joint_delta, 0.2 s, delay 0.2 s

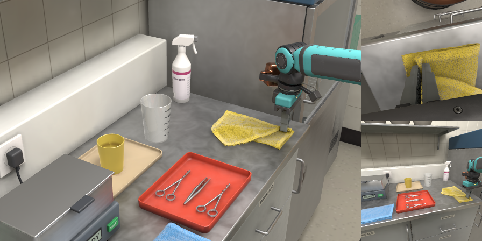R joints 30 -20 125 0 75 -32, 392 -192 32, 0 0 -100, -3 100 0, 4. Camera -27 1155 829, 44 -75 -49, -86 -51 1

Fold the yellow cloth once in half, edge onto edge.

R498500501495500504526
